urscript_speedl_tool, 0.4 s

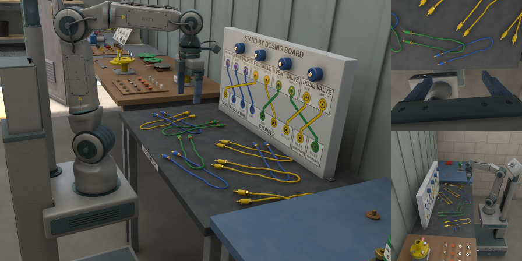R -7 345 1163, 0 100 0, 47 0 -88, 103. Base. Camera 604, 2 37 93, 100 -4 0

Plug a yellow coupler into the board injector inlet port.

speedl(in_tool([0.029, 0.006, 0.033, 0.04, 0.17, -0.65]), a=5)
rq_move(86)
set_base([0.000, 0.000, 0.000])
